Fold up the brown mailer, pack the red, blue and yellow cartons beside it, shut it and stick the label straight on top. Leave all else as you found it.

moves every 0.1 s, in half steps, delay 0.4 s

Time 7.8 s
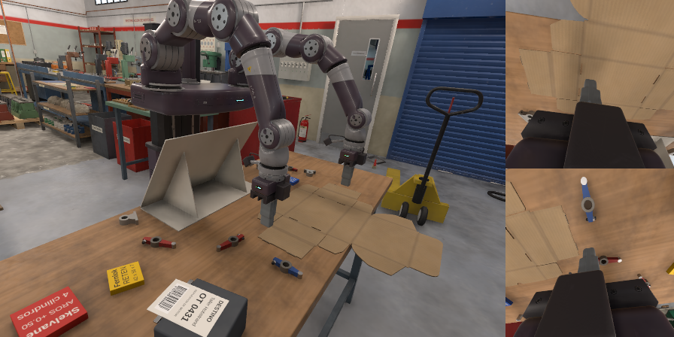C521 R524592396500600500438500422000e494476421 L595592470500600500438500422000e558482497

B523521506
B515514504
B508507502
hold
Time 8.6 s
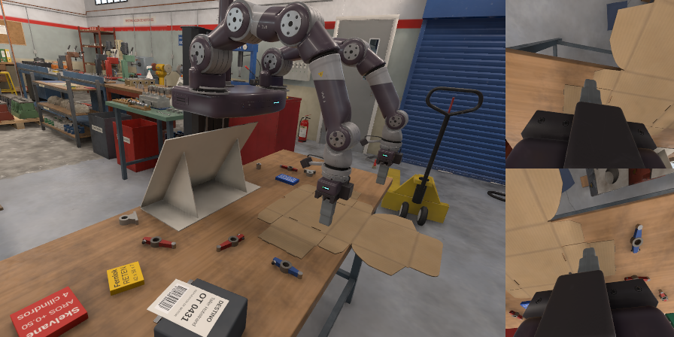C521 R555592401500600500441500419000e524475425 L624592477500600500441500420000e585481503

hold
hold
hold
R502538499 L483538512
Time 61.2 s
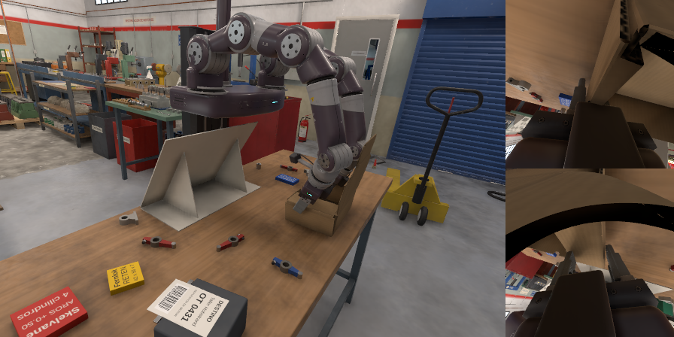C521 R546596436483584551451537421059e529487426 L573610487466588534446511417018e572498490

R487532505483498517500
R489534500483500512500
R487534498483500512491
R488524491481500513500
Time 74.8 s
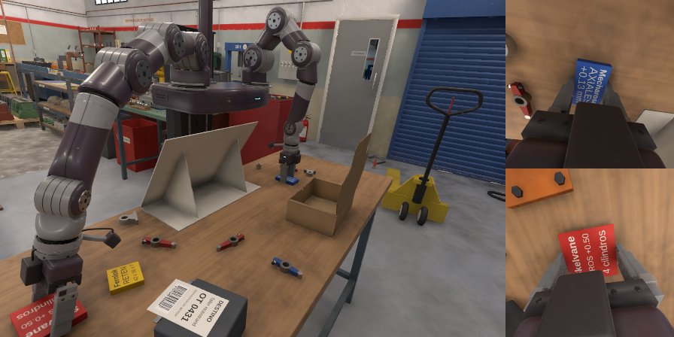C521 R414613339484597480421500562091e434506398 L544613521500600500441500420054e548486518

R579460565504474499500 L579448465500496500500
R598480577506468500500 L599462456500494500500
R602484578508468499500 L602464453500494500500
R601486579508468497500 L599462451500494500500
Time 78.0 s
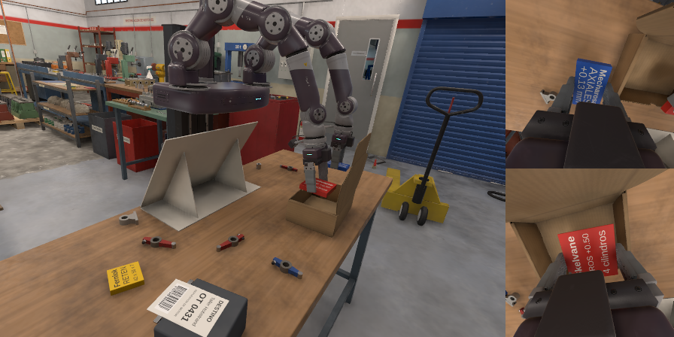C521 R564587451521597486447499415091e515473465 L588586500500600499448500415054e557468518

hold
hold
hold
hold
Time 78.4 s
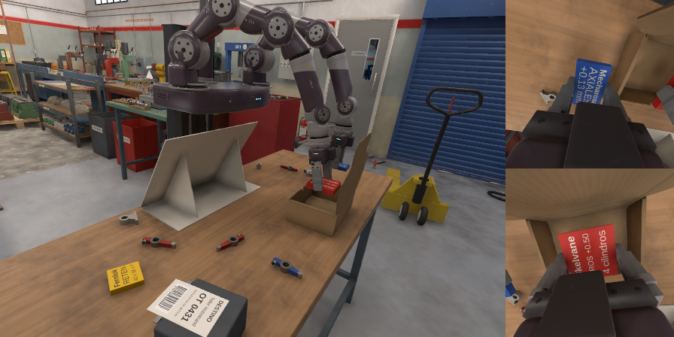C521 R566587454522597486449500414091e516473466 L588586500500600499448500415054e557468518

hold
R496496499 L495496498
hold
R496496499
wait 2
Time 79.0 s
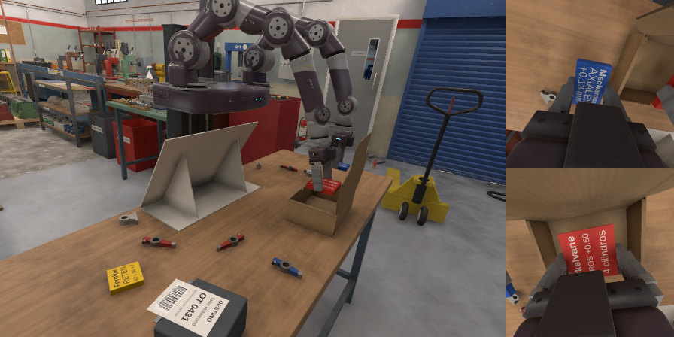C521 R566587453522597486449500414091e516473466 L588586499500600499448500415054e557468518

R500540500
R504584501
R506600500499502498500
R505592502
R501564502501502497500
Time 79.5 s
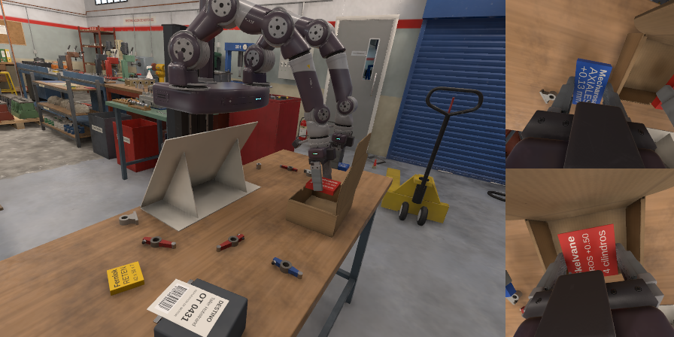C521 R567588453522597486449500414091e516476466 L588585499500600499448500415054e557468518

R498530501501502497510
R498508501
hold
hold
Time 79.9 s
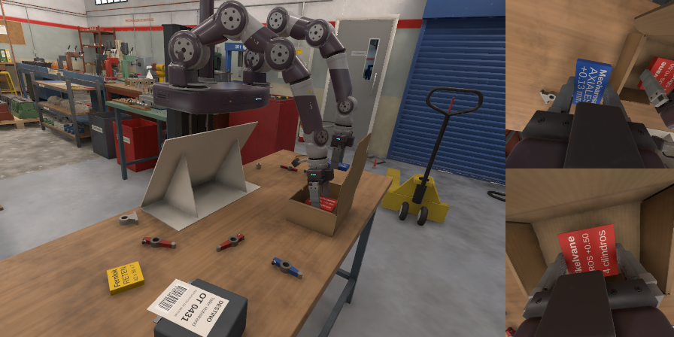C521 R568609453521597486448499415091e519495466 L588586499500600499448500415054e557468518

hold
hold
hold
R497456499
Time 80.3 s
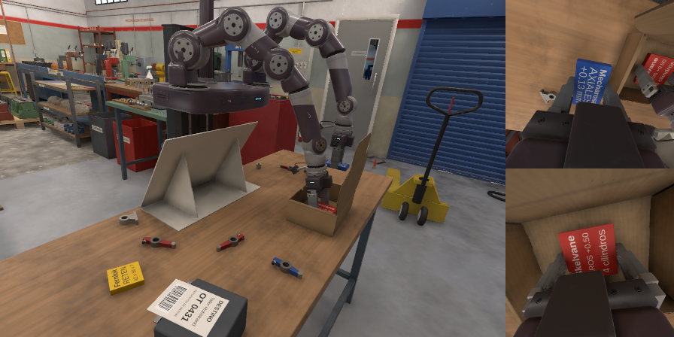C521 R568612453522597486447500415094e519497466 L588586499500600499448500415054e557468518

R498412501 L494498494
R496394501 L472498459
R490402495501500502496 L451500422500502500500
R456438467508504504500 L442502404
R422478443514508503500 L444502403
R416494439514508503500 L454502413498502501500
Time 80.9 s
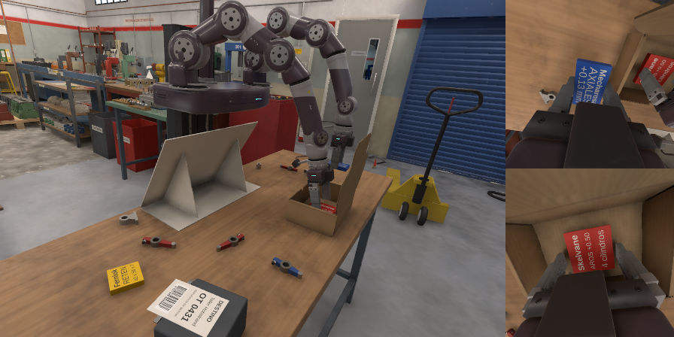C521 R568600454523596486447500415094e517483466 L587586498500600500448500414054e555468516

R422496443510506505500 L460502425
R425498446511506507500 L467500425498502501500
R415498441515508505500 L466500412
R402496435515510505500 L469500409498502501500
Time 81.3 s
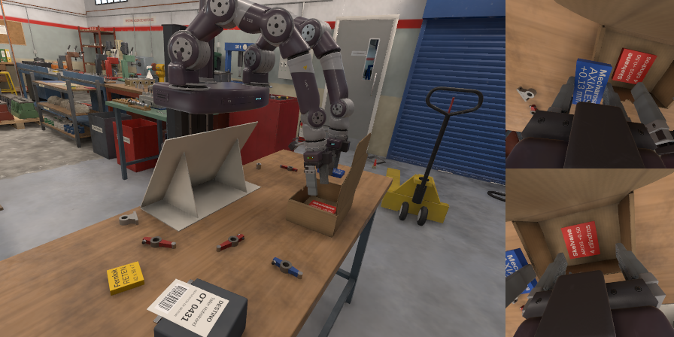C521 R559589447521597491445504416094e515472460 L577586480501600500447501415054e550470506

R397498433513510506500 L482500443
R398502435511510507495 L493498481
R400502436509508507500
R400500436509508507500
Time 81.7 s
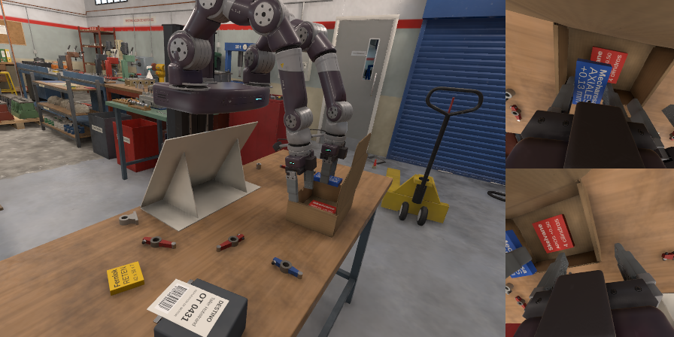C521 R543589434518598499441510420090e505469448 L570587462500600500446500416054e544474496

R399500437507510508500
R398502435505510507500
R398502435503508508500
R398500435501508508500
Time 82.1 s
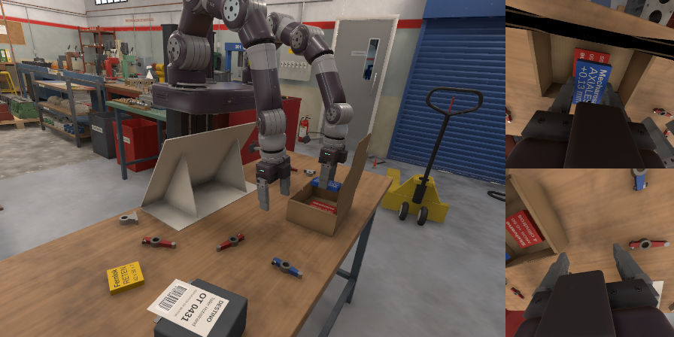C521 R518589417514599508434516426085e487469432 L567587455500600500446500416054e542477493

R400500436499508509500
R400502436497510510496
R400502434495510510500
R399500432495508510500
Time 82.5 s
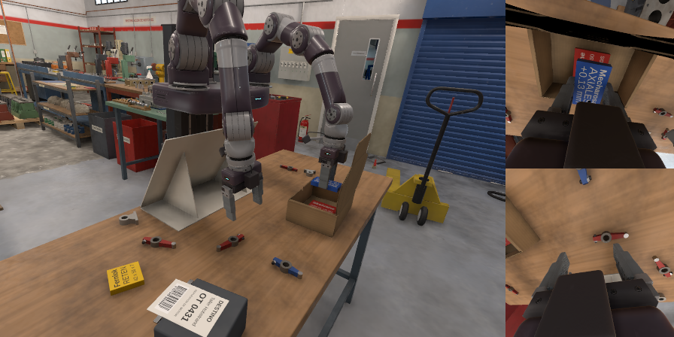C521 R499589405512599512429517431085e478469424 L567587455500600500446500416054e542477493

R400500434495508508500
R400500434493510509500
R400500434491510510500
R404500435490508508500
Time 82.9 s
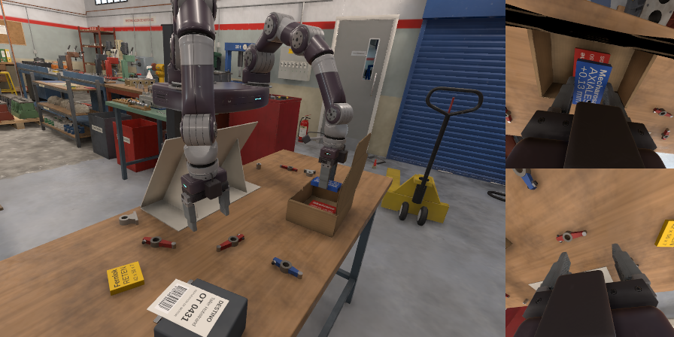C521 R477590390508599510424513436081e465471415 L567587455500600500446500416054e542477493

R410500439490508508500
R425500451492508507500
R448498468
R472496480495502504500e487512500 Le500500500
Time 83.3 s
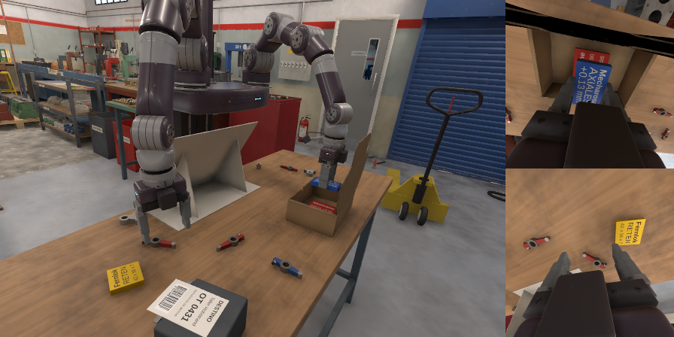C521 R452590374504600505419506442081e449475409 L567587455500600500446500416054e542477493

R489498493
hold
R499496503
hold
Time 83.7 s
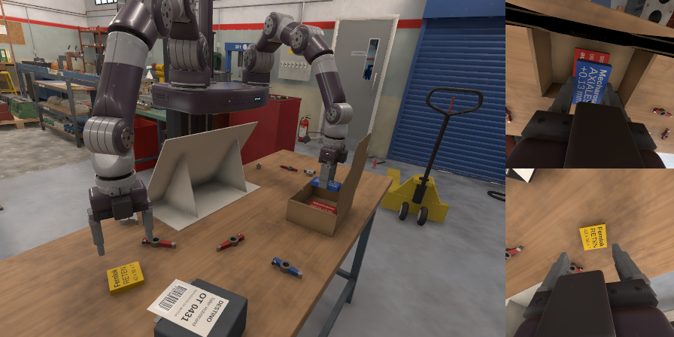C521 R438590364501600501416501445081e443478407 L567587455500600500446500416054e542477493

hold
hold
hold
hold
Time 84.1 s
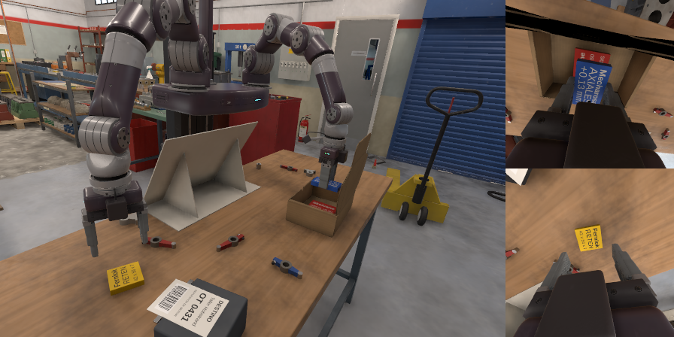C521 R438590364500600500416500446081e443478407 L567587455500600500446500416054e542477493

R501498504 L501498504
R502498506 L502498506
hold
L501498504
L501498502
hold
R499506503 L499506503
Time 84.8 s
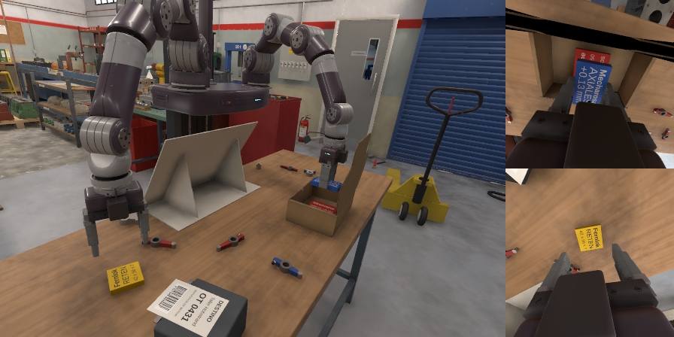C521 R438590364500600500416500446081e443478408 L568587455500600500446500416054e543477493

R499540504 L499538503
R498574507 L499570503
R498592505 L500586500
R498584505 L500578500
R498556505 L499552503499500498500
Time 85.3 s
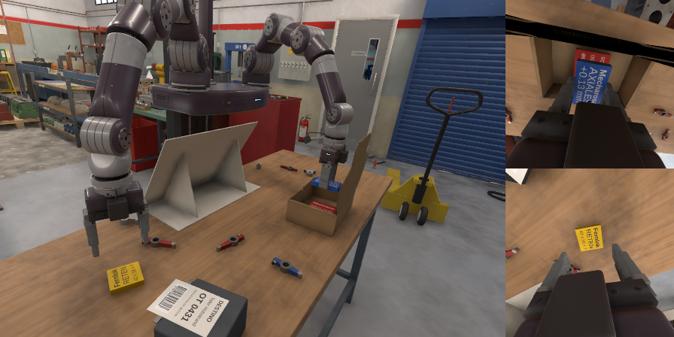C521 R438592364500600500416500446081e443481407 L568589455500600500446500416054e543480492

R498526505 L499524504
R499508504 L498508505
hold
hold
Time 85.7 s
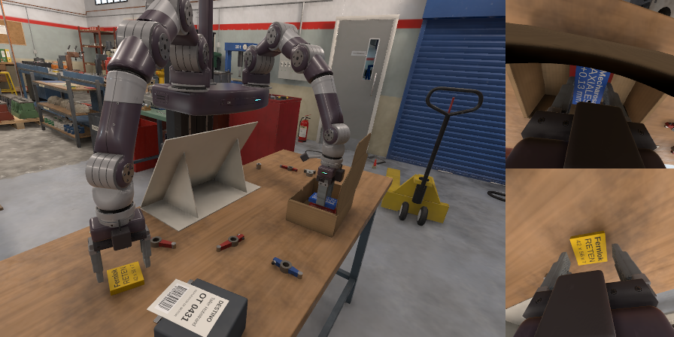C521 R437611365500600501416500446081e442497404 L568606455499600501446500416054e544494490

R499498503500500500473 L501498502500500500516
R499498503
hold
hold
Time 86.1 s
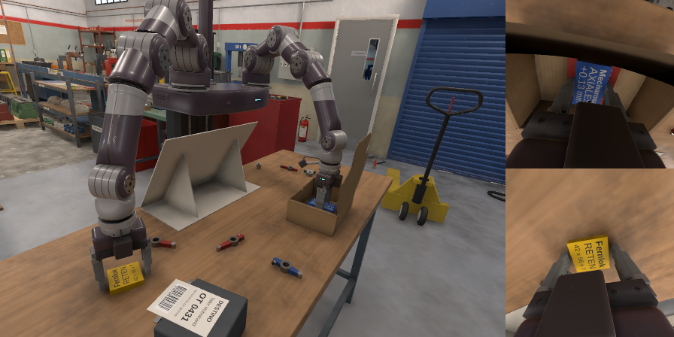C521 R437613365500600500416500446081e442498404 L568608455500600500446500416054e544495490

hold
hold
R501452502 L498462501
R506414506 L496426499
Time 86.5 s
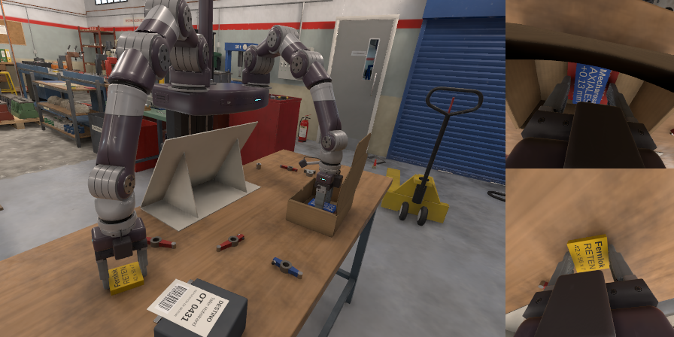C521 R437613365500600500416500446063e442498404 L568608455500600500446500416070e544495490

R539428533500496500500 L494410502
R577468560502492499500 L497418510
R597484569502490499500 L510442539
R600488570502490499500 L523474575
R599488573502490499500 L529486592
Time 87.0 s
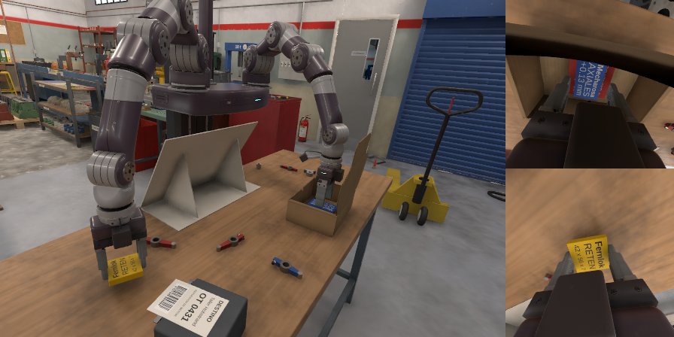C521 R439602366500600499416499445063e445485407 L567598455501600500446500416070e543484491

R597486574501490497500 L528486596
R599486573501490497500e569482537 L529486598
R598488571501490497500e569486539 L526488590e520478550
R595488570501488497500e568486541 L516492556e508492533
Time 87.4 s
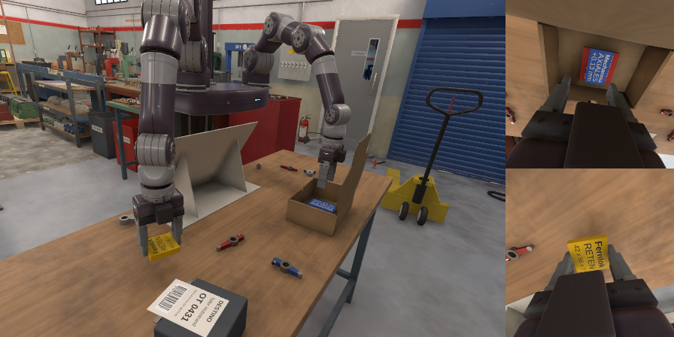C521 R457599378499600499420499440063e455480410 L569588463500600500446500416070e545475496

R595488570502488499500
R598488571502490499500
R597488569501490497500
R597488569501490497500
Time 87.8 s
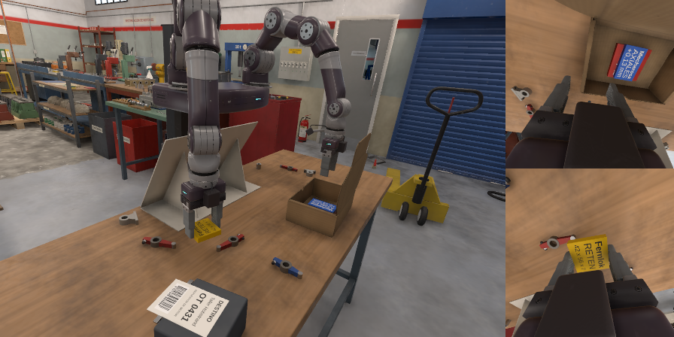C521 R481597395500600499425499434063e474474420 L576586484500600499446499416070e550468509

R595488570501490497500 L499498504
R598488571502490499500
R597488569502490499500
R597488569501490497500
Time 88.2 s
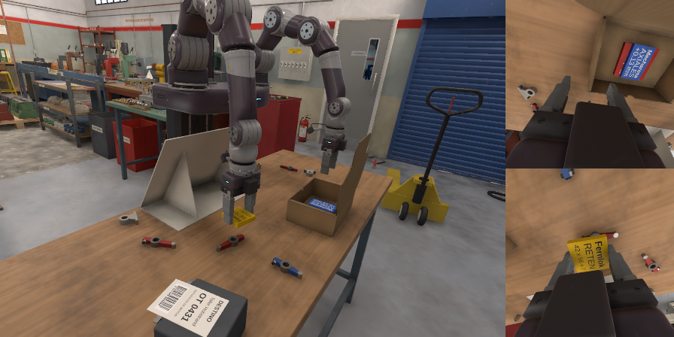C521 R503594409499600499431499428063e489472431 L576586485500600500446500416070e550468509

R597488569501490497500
R600488570502490499500
R600486570502490499500
R597486569501490497500
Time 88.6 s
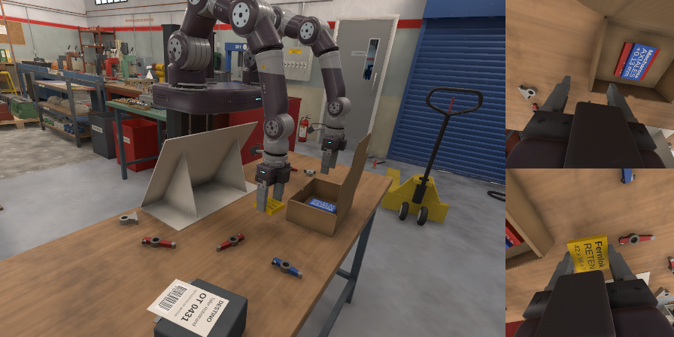C521 R524592424499600499436499423063e501472443 L576586485500600500446500416070e550468509

R597488569501490497500
R589490564501490497500
R577490555502490499500
R554492538
